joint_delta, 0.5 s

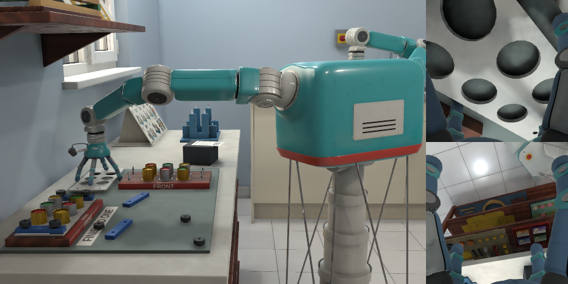R joints 80 81 -42 138 119 -101 -9, 281 -266 257, 0 0 -100, 0 100 0, 126, tips 0 -73 123, 72 0 123, 0 72 123, -72 0 123. L joints 66 83 -99 49 -58 65 34, 416 704 21, 0 0 -100, 47 88 0, 126, tips 0 73 123, 97 0 108, 0 -72 123, -95 0 110. Torso joints 399. Base. Camera -1173 1026 457, 89 -42 -20, -43 -90 -2

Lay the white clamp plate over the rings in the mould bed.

R500501500500500500500500 L501501500501499500501471t500486502i499500501m500519502r499500499 B500500500
